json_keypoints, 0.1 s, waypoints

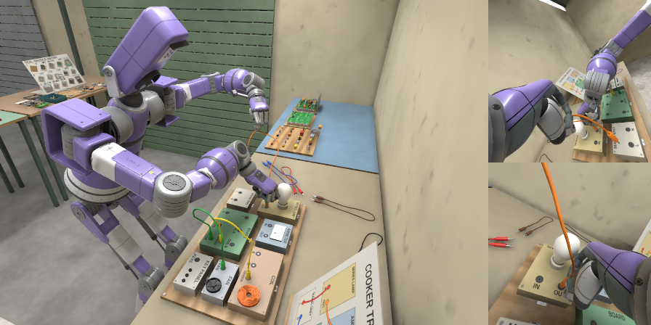R 549 81 63, 7 10 -99, 98 -17 5, 0, tips 17 36 106, 20 52 108, 7 45 63, -10 43 56. L 462 212 270, 20 -34 -92, -45 80 -40, 0, tips 17 -40 107, 19 -53 108, 6 -45 63, -10 -43 56. Base. Camera 744 -697 694, -30 81 -50, 94 35 1
{"right": {"points": [540.4, 69.3, 182.3, 538.9, 82.7, 62.7, 558.6, 79.3, 63.7], "thumb": [17.2, 36.1, 106.3], "index": [19.7, 52.1, 108.3], "middle": [6.7, 44.8, 62.7], "ring": [-10.0, 42.7, 55.7]}, "left": {"points": [437.8, 252.9, 379.8, 457.3, 219.8, 265.6, 466.3, 203.8, 273.6], "thumb": [17.4, -40.1, 106.9], "index": [18.8, -53.1, 108.4], "middle": [6.5, -44.7, 63.4], "ring": [-9.8, -43.1, 56.0]}, "base": [0.0, 0.0, 0.000]}

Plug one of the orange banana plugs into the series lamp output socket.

{"right": {"points": [538.2, 69.8, 170.2, 537.8, 83.5, 50.6, 557.5, 80.2, 51.8], "thumb": [19.2, 47.1, 100.4], "index": [21.1, 41.7, 101.4], "middle": [6.7, 44.9, 62.6]}, "left": {"points": [438.2, 252.0, 379.5, 457.5, 219.9, 265.0, 466.5, 203.8, 272.8], "thumb": [18.2, -45.9, 103.8], "index": [19.8, -47.6, 105.3], "middle": [6.4, -43.6, 64.3], "ring": [-9.8, -42.7, 56.1]}}
